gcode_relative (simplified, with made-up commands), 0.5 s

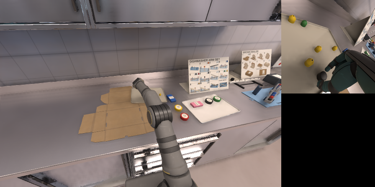R 638 -53 22, 0 0 -100, 35 -94 0, 15, tips 13 20 104, 13 59 105, 5 37 62. Base. Camera 25 142 565, 78 -16 -61, -20 -98 0

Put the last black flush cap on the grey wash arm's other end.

G91 G1 X0.3 Y-0.4 Z-1.5 A0.0 B0.0 C0.0 S6.4
M100 (thumb) 0.1 3.8 0.0
M100 (index) 0.1 -6.3 0.2
